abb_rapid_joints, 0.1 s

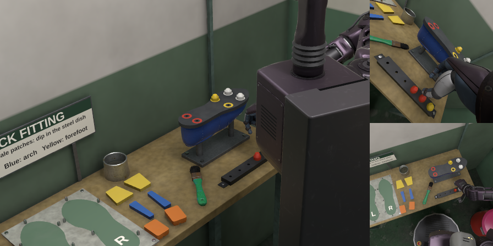R joints 97 46 -126 132 31 -49 78, 407 -76 103, 0 0 -100, 83 56 0, 18, tips 13 18 105, 13 61 105, 6 36 62, -8 34 55, -18 33 50. Torso joints 700. Base. Camera -838 569 959, 82 -28 -50, -35 -93 -5
MoveAbsJ [97.5,46.1,-126.4,132.3,31.2,-48.6,78.3], vmax, fine, tool0;
g_MoveTo 18.0;
Set_thumb [12.6,17.9,104.5];
Set_index [12.6,60.7,105.2];
Set_middle [5.6,36.3,61.7];
Set_ring [-8.1,33.8,55.0];
Set_little [-17.9,32.8,50.0];
Set_torso [700.1];
Set_base [0.0,0.0,0.0];

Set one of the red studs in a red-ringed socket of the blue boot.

MoveAbsJ [93.0,47.0,-126.1,129.7,28.1,-44.7,73.8], vmax, fine, tool0;
g_MoveTo 17.8;
Set_thumb [12.0,17.9,104.3];
Set_index [13.1,60.4,105.1];
Set_middle [5.6,36.5,61.7];
Set_ring [-8.1,33.8,55.1];
Set_little [-17.7,32.8,50.0];
